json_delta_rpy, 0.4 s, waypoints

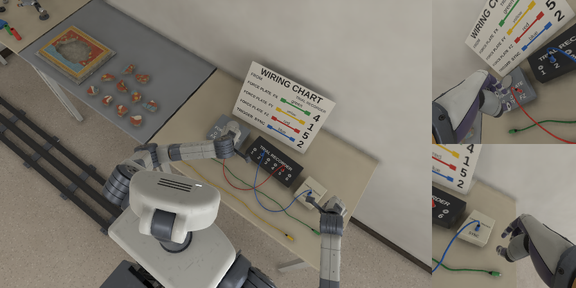R 527 -319 918, 7 11 -99, 98 -17 5, 10, tips 15 28 124, 15 65 125, 6 43 71, -10 40 65, -22 40 58. L 526 158 926, 5 21 -98, -98 -16 -8, 10, tips 15 -29 124, 15 -65 126, 6 -43 74, -10 -40 66, -21 -39 59. Base. Camera 12 -135 2087, 36 26 -90, 61 -79 2

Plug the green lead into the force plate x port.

{"right": {"position": {"x": -27.0, "y": -18.1, "z": -8.7}, "rotation": {"roll": -25.3, "pitch": 2.6, "yaw": 2.0}, "thumb": {"thumb_x": -0.1, "thumb_y": 0.0, "thumb_z": 0.0}, "index": {"index_x": 0.2, "index_y": 0.1, "index_z": 0.0}, "middle": {"middle_x": 0.0, "middle_y": 0.1, "middle_z": 1.0}, "ring": {"ring_x": 0.0, "ring_y": 0.1, "ring_z": 1.2}, "little": {"little_x": 1.0, "little_y": -1.0, "little_z": 0.9}}, "left": {"position": {"x": -29.2, "y": 48.6, "z": -24.3}, "rotation": {"roll": 18.6, "pitch": 2.8, "yaw": -1.8}, "thumb": {"thumb_x": -0.4, "thumb_y": 0.4, "thumb_z": 0.0}, "index": {"index_x": -0.2, "index_y": -1.0, "index_z": 0.0}, "middle": {"middle_x": -0.3, "middle_y": -0.2, "middle_z": -0.3}, "ring": {"ring_x": 0.0, "ring_y": 0.1, "ring_z": 0.0}, "little": {"little_x": 0.9, "little_y": -0.1, "little_z": -0.3}}, "base": {"forward": -0.2, "left": 0.2, "turn_left": 0.0}}
